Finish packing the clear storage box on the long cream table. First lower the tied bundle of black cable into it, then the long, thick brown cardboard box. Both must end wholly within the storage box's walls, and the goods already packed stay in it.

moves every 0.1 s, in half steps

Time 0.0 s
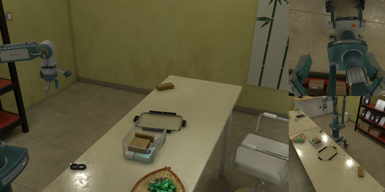C525 R392640563500600500476500403070

R497498499
R500508496
R504524491502498503500
R512548485503496508500
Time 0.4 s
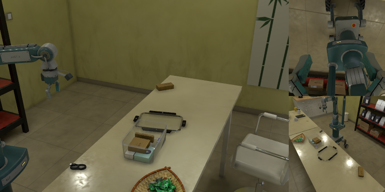C525 R393644562498600501477501403070

R519572481502494511500
R521590477502494511500
R523600476503494512500
R525602475503492512500
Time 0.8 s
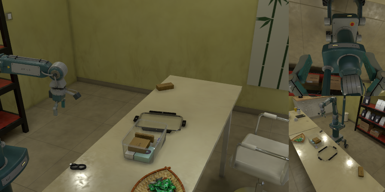C525 R399665558488599503481500402070

R525604475501492513500
R524602474501492513500
R525602475501492513500
R525602475501494513500
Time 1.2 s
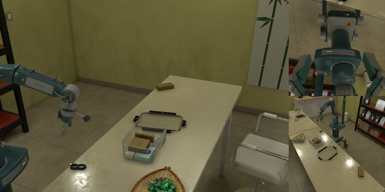C525 R404686553479598503487500401070

R525604475501494513500
R523598476503492512500
R520586478502494511500
R514568482500496507500
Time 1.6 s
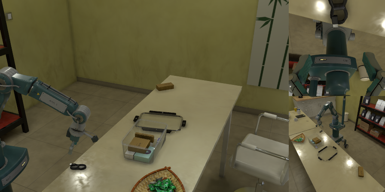C525 R411710548468595503492500400070

R510548486500496504500
R505524492
R501506497
R499498498500500500500
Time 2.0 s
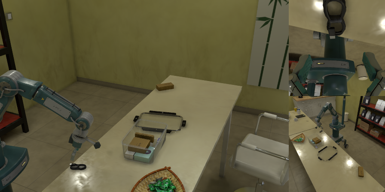C525 R412716547466594503493500400070

hold
R497496499500500500496
R502508499
R507526500500498500487
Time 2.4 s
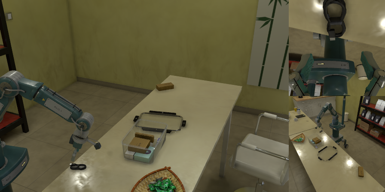C525 R413717547466594502493500400064

R511546498
R511562498
R506560499
R500544500
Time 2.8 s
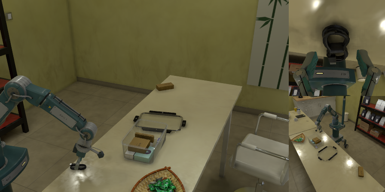C525 R415730547466594502494500400056

R497524499
R499508498
R499498498
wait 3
R497496499
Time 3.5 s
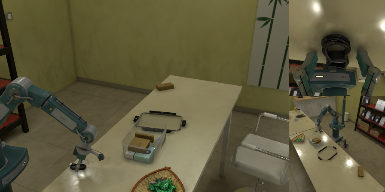C525 R415733547466594502494500400056

R496494498
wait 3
R497496499500500500460
R497496499500500500460
R497496499500500500460
hold
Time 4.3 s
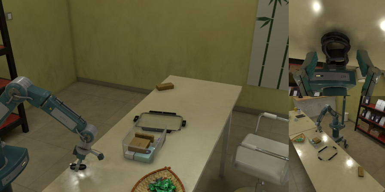C525 R415732547466594502494500400056

hold
hold
R499498498500500500460
R499498498500500500460
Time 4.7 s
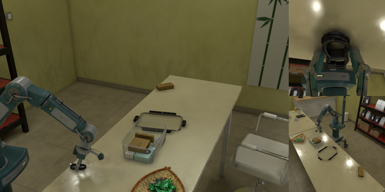C525 R415732547466594502494500400037

hold
hold
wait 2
R497478499
R499452498500498500500
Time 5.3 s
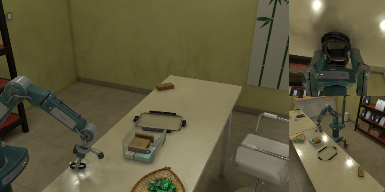C525 R415730547465594502494500400037

R506420494500492500500
R511398491500486500500
R520392487500478500500
R524398482500472500500
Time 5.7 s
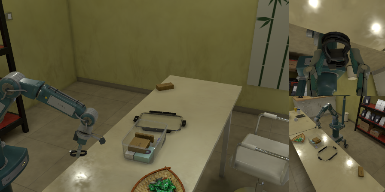C525 R419708545466594497507500400037

R521422485500476500500
R514450489500484500500
R506476494
R501490497500498500500
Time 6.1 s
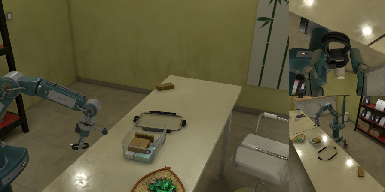C525 R421699543467594494517500402037

hold
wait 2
B501503498
B502509496
B503517493
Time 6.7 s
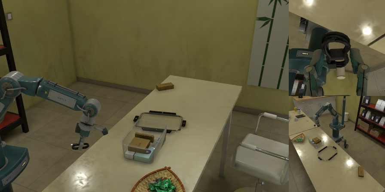C525 R422699543467594494517500401037

B504524489
B506530486
B508535484
B509540481
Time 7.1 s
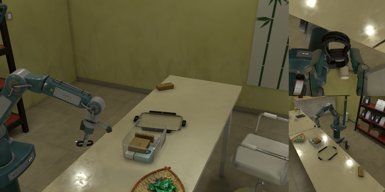C525 R426699548466594496514500401037

B510545479
B511550477
B512555474
B513558473
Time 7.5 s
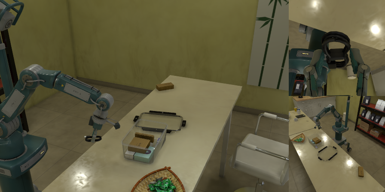C525 R436699560466594498506500400037

B514562471
B515565469
B515568468
B515568468
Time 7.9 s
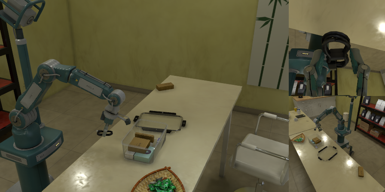C525 R449699572466594501496500400037

B516570467
B516570468
B515569468
B515567468
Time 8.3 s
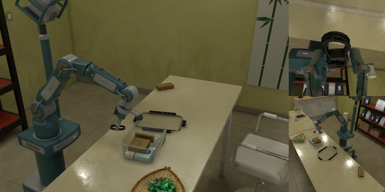C525 R464699585466594505486500401037

B516567468
B515564470
B514562471
B513558473
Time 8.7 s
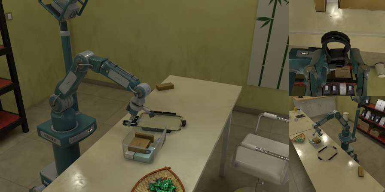C525 R479699595467594508477500403037

B512554475
B511550476
B509545478
B508540481
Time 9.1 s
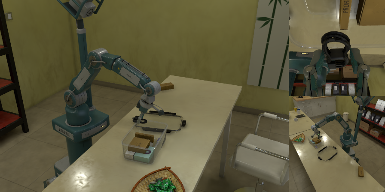C525 R490699601467594510471500404037

B507535484
B506529487
B505522490
B503516493
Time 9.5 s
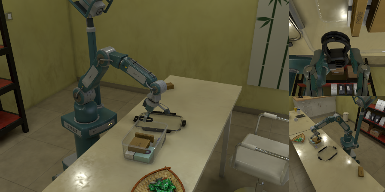C525 R499699605468594511466500406037

B502509496
hold
hold
hold
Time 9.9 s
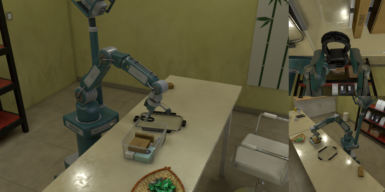C525 R500699605468594512465500406037

hold
hold
R504518502
R508542505500502500500
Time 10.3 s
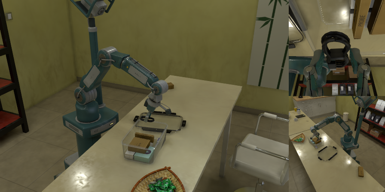C525 R501701605468594512465500406037

R508564505
R504576502500502500500
R501578502
R497570502
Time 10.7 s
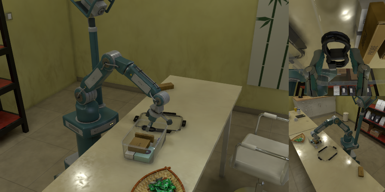C525 R503717606468594513464500407037

R496558500
R497546499
R497536499
R497528499
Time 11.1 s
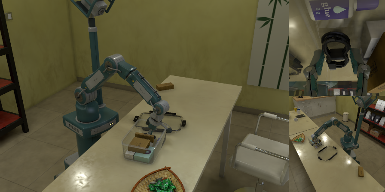C525 R502729606468594512464500407037

R497516499
hold
hold
R498498501500500500510
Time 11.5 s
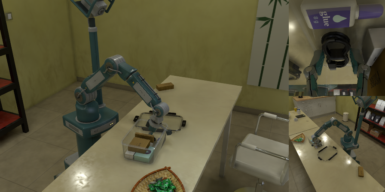C525 R502731606468594512464500407037

R498496501500500500505
hold
hold
R496494500
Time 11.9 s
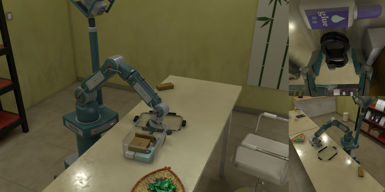C525 R503731606468594512464500407042

R496490500
R497472499
R497452499
R497428499
